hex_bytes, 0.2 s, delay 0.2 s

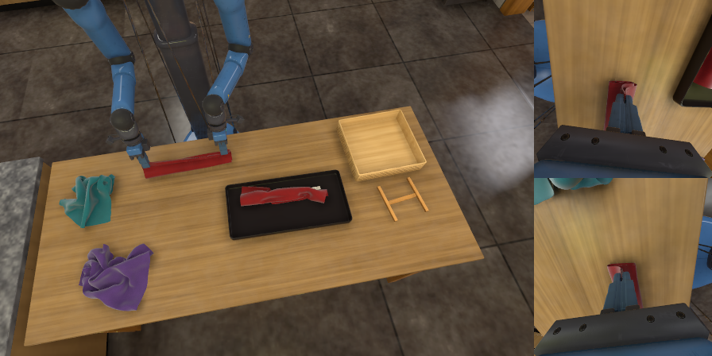R -510 1070 593, 5 96 -26, -18 27 95, 3. L -199 1073 653, 5 96 -27, 17 -27 -95, 3. Base. Camera 1121, -2 90 44, 100 2 0

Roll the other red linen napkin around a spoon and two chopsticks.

7FE8858168928187F7F1E7FC7928197657F97FEF5E800800800
